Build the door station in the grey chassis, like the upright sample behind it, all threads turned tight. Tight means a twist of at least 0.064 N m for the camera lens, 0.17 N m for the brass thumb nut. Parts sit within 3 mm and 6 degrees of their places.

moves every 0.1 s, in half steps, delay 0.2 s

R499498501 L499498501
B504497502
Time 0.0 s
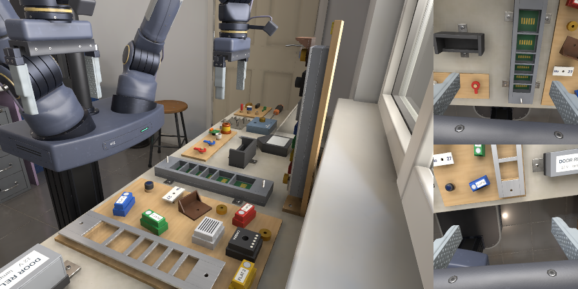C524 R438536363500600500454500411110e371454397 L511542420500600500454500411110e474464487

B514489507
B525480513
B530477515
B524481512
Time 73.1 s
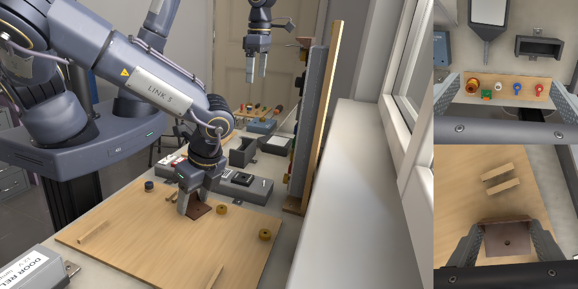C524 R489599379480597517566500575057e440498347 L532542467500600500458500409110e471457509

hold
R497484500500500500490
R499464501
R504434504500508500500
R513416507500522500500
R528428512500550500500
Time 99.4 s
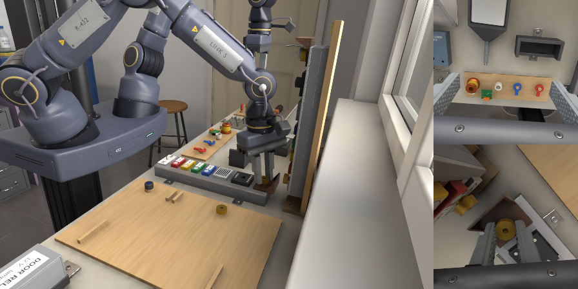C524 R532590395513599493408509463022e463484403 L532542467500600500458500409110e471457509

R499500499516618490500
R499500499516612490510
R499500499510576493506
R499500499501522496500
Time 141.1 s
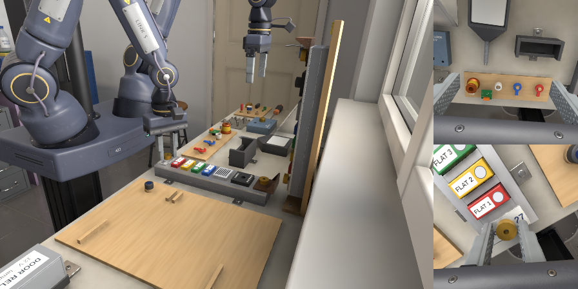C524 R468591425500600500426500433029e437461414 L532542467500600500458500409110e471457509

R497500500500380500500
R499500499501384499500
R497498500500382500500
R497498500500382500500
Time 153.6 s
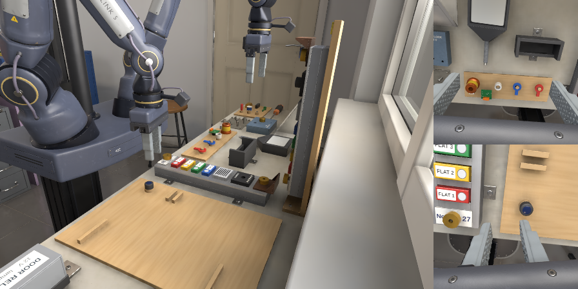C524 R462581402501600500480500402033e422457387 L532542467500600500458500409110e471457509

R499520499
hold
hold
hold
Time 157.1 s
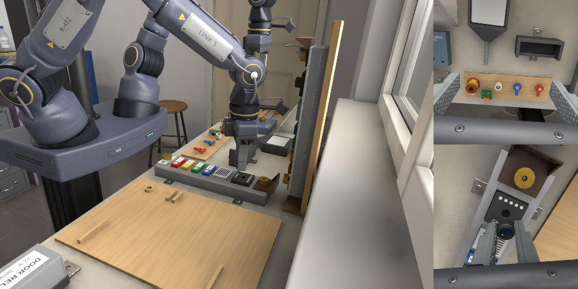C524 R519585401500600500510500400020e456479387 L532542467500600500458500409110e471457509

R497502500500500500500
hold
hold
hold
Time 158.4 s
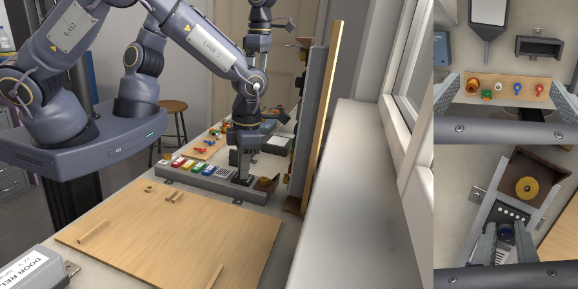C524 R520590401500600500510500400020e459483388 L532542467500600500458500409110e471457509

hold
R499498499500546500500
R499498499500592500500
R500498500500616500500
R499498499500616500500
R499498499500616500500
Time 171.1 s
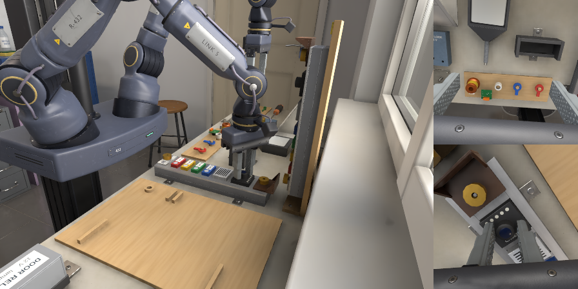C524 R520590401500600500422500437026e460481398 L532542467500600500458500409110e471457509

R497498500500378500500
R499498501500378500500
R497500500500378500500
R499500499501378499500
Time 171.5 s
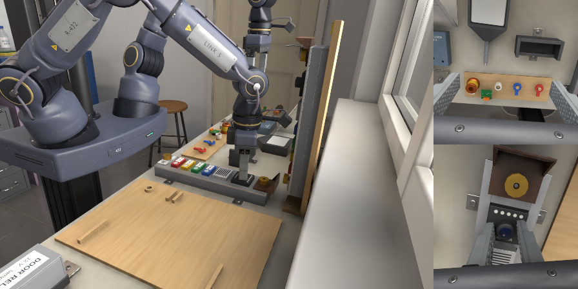C524 R520590401500600500498500400026e459483389 L532542467500600500458500409110e471457509

R497500500501380499500
R497498500500378500500
R497498500499376499500
R499498501499380499500
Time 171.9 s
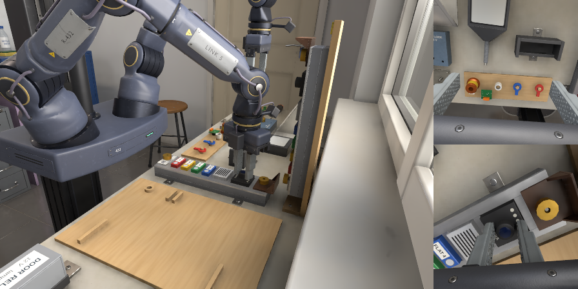C524 R520590401500600501576500435026e459486381 L532542467500600500458500409110e471457509

R499500501500378500500
R499500499500386500490
R499498499500426500500
R497498500500468500500
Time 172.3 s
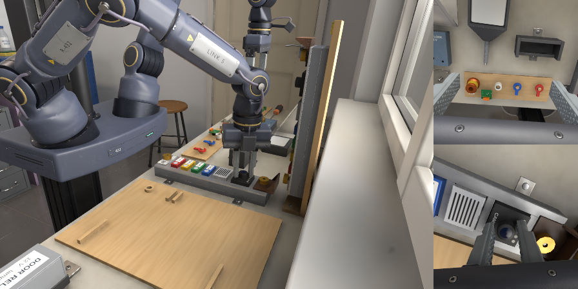C524 R520590401500600500599500516026e459490375 L532542467500600500458500409110e471457509

hold
R499498501501498499500
hold
R497498500500500500500
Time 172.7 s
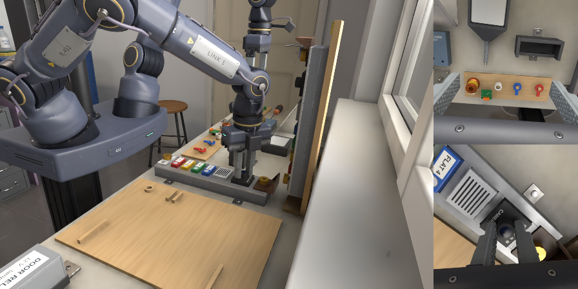C524 R520590401500600500592500539021e459492372 L532542467500600500458500409110e471457509

R497498500500500500495
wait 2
R499500501500550500500
R499500501500598500500
R499500501500622500500e502484526
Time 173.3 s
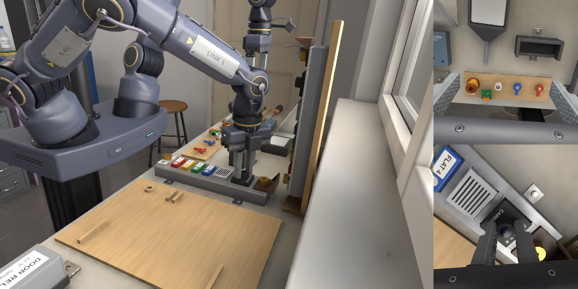C524 R520590401500600500592500540020e458492372 L532542467500600500458500409110e471457509

R497498500500622500500
R499498499500624500500
R500500500500624500500
R499500501500622500500
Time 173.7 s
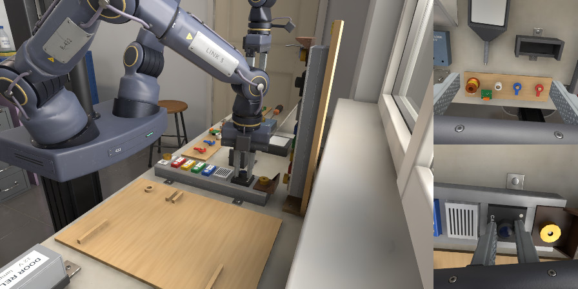C524 R520590401500600500594500465020e459488377 L532542467500600500458500409110e471457509

R500500500500622500500
R499500499500622500500
R499500499500624500500
R499500499500622500500
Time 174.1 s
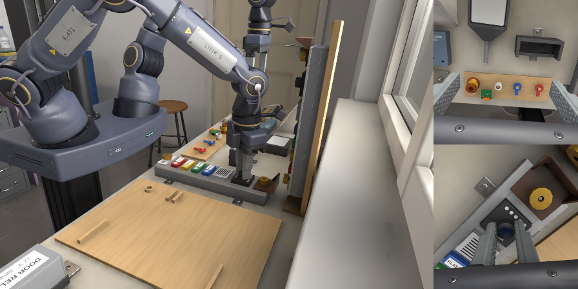C524 R520590401500600500533500406020e459484385 L532542467500600500458500409110e471457509

R499500499500622500500
R499500499500622500500
R499500499500622500500
R499500499500624500500
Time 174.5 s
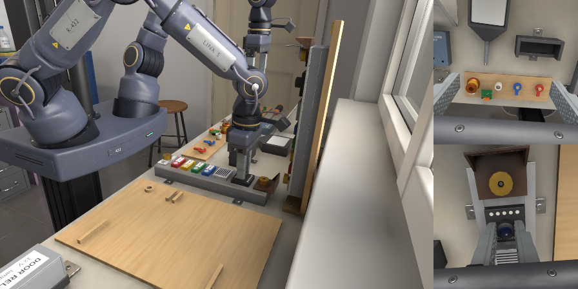C524 R520590401500600500448500415020e459482393 L532542467500600500458500409110e471457509

R499500499500622500500
R499500499500624500500
R497500497499622501500
R497500497499622501500
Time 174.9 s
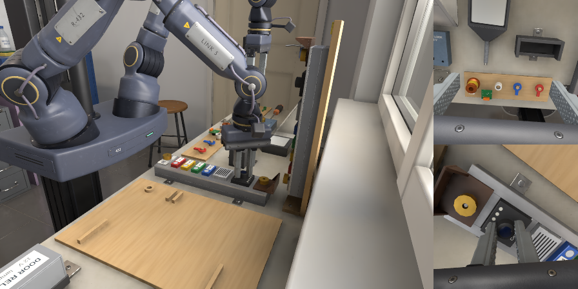C524 R520590401500600500401500486020e460481403 L532542467500600500458500409110e471457509

R496500499500614500510
R496500499500574500506e502506520
R496500499500524500500
R497500500500458500500
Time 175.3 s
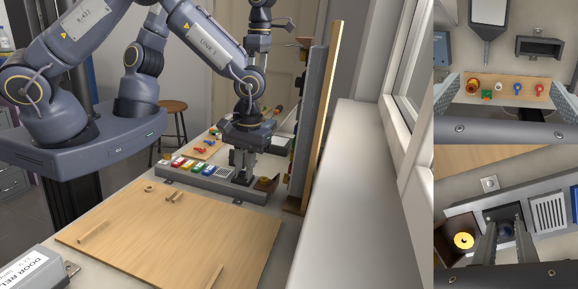C524 R520590401500600500425500566020e461481412 L532542467500600500458500409110e471457509

R499498501500406500500
R499498499500382500500
R499498499499376499500
R499498499499380499500
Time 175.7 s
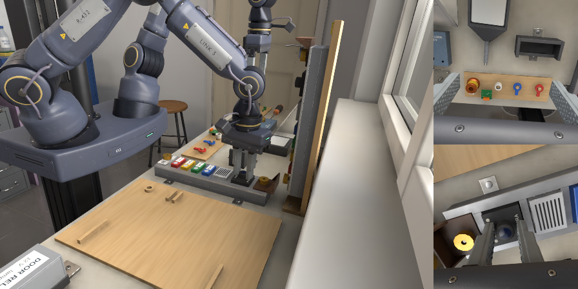C524 R520591401500600500414500551026e460481409 L532542467500600500458500409110e471457509

R497498500500380500500
R497500500500376500500
R497498500500378500500
R497498500500380500500
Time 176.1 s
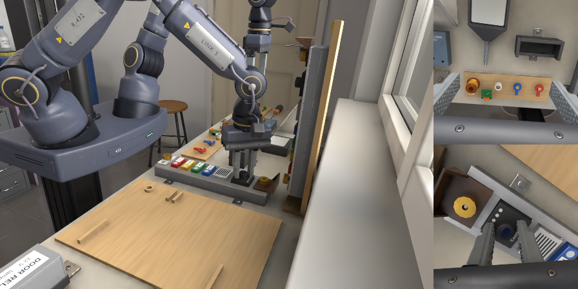C524 R520590401500600499406500466026e460481400 L532542467500600500458500409110e471457509

R497498500500380500500
R499500499500380500500
R499500499500376500500
R499498501500380500500
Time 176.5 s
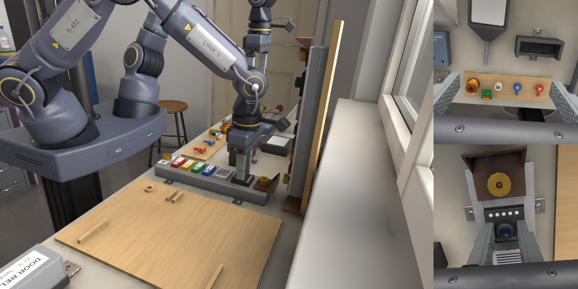C524 R520590401500600500465500406026e459482392 L532542467500600500458500409110e471457509

R499498501500380500500
R497498500500380500500
R497500500500380500500
R497500500501376499500
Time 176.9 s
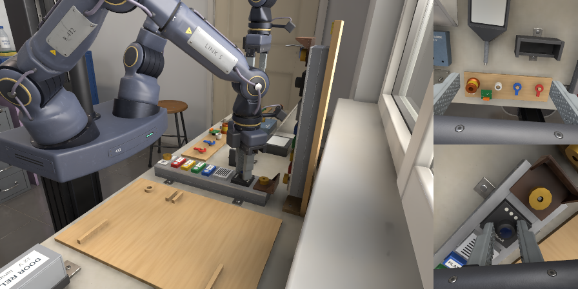C524 R520590401500600500551500414026e459485383 L532542467500600500458500409110e471457509

R497498500500378500500
R499498499500378500500
R500498500500386500490
R499500499501426499500
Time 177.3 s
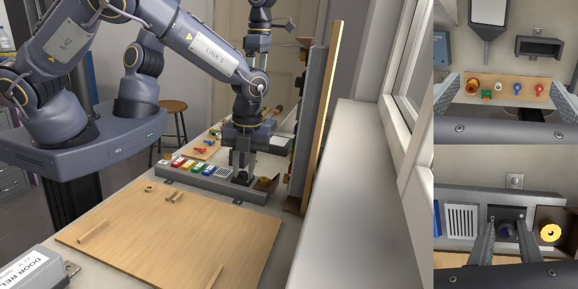C524 R520591401500600500599500485026e459489376 L532542467500600500458500409110e471457509

R497498500501466499500
hold
hold
R497500500499502499495
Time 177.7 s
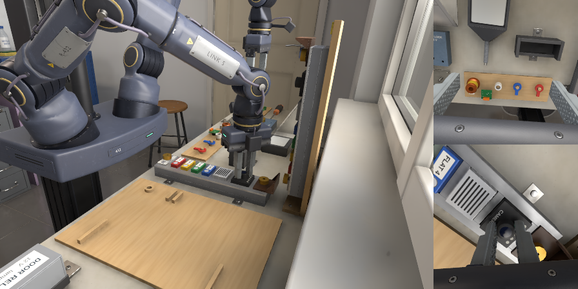C524 R520590401500600501592500539020e458492372 L532542467500600500458500409110e471457509

hold
hold
R497500500500546500500e504500504
R497500500501592501500
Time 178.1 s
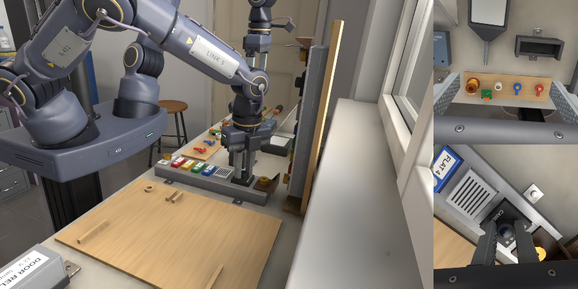C524 R520590401500600500592500539020e458492372 L532542467500600500458500409110e471457509

R499500501501616501500
R499500501500614500500
R499500501500616500500
R499500499500616500500
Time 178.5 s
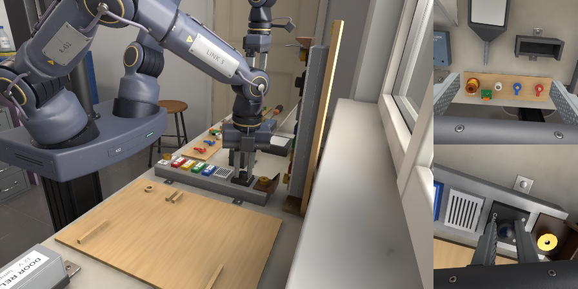C524 R520590401500600501599500488020e459490375 L532542467500600500458500409110e471457509

R499500499499616501500
R499500499499616501500
R499500501500616500500
R500500500500618500500
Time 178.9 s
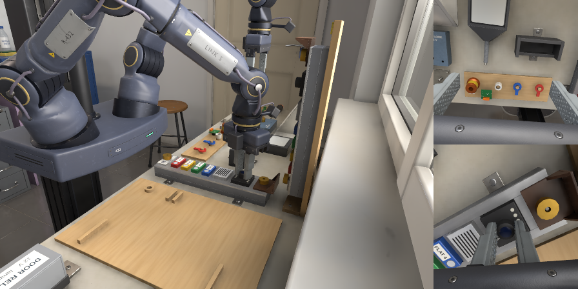C524 R520590401500600500558500419020e459486382 L532542467500600500458500409110e471457509

R499500499500614500500
R499500499500614500500
R499500499500614500500
R499500499500614500500
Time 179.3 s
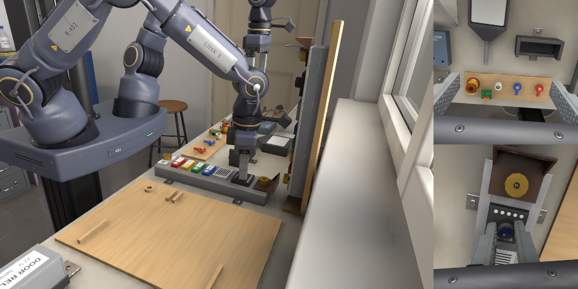C524 R520590401500600500477500403020e459483390 L532542467500600500458500409110e471457509

R499500499500606500500
R499500499500594500500
R499500499500578500500
R499500499500562500500
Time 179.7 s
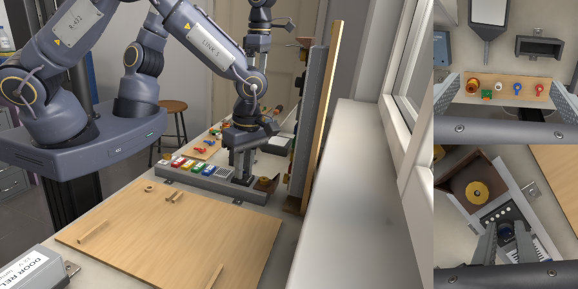C524 R520590401500600500415500448020e460481398 L532542467500600500458500409110e471457509

R499500499499536499500
hold
hold
hold
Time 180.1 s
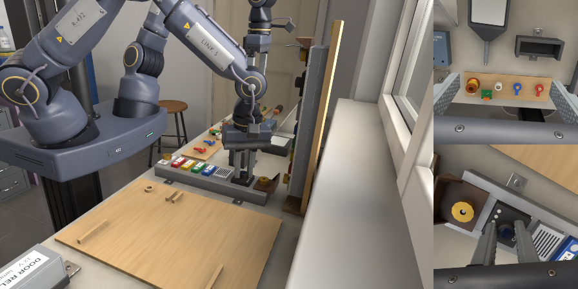C524 R520591400500600500401500489021e460481403 L532542467500600500458500409110e471457509

R497500500500500500510
hold
hold
hold
hold
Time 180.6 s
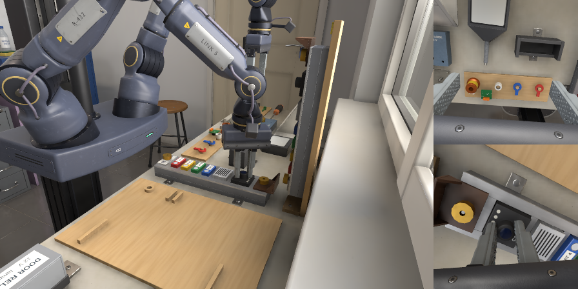C524 R520591401500600499401500490027e460481403 L532542467500600500458500409110e471457509

hold
R497490500
R497476500
R496452499
R489424494500496500500
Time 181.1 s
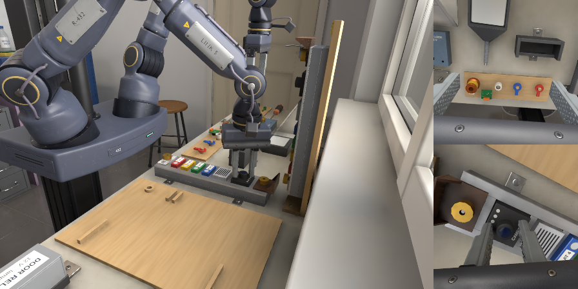C524 R520590401500600500401500490030e460481403 L532542467500600500458500409110e471457509

R471414484500486500540
R443424469500474500540
R417442455500464500540
R403460449500458500540
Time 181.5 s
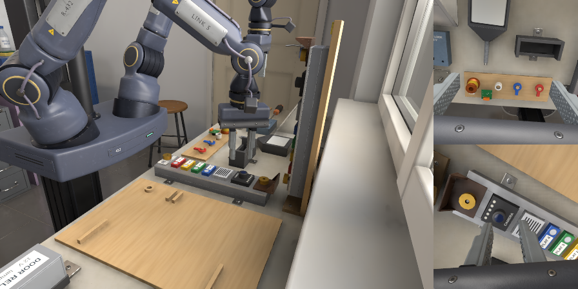C524 R516575398500600499401500483030e453473402 L532542467500600500458500409110e471457509

R402470450500456500540
R408476453500458500540
R424480459499466501539
R447486471500476503500
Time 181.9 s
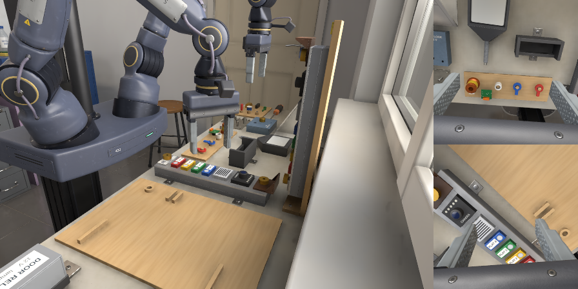C524 R497567388501600500411501455077e436462392 L532542467500600500458500409110e471457509

R468492484500486503500
hold
hold
hold
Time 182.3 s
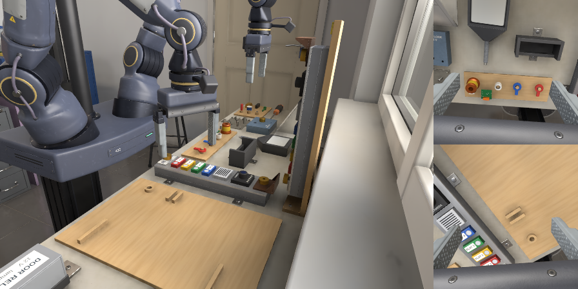C524 R487564382500600500419500442109e425458387 L532542467500600500458500409110e471457509

hold
hold
hold
hold
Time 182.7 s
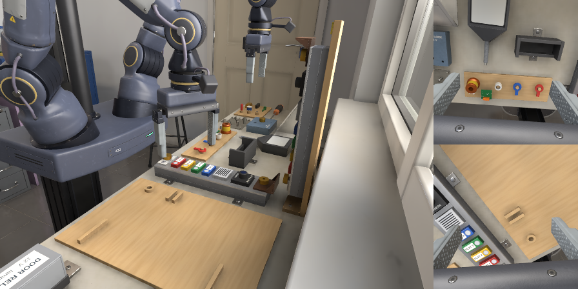C524 R488565383500600500419500442109e425458387 L532542467500600500458500409110e471457509

hold
hold
hold
hold
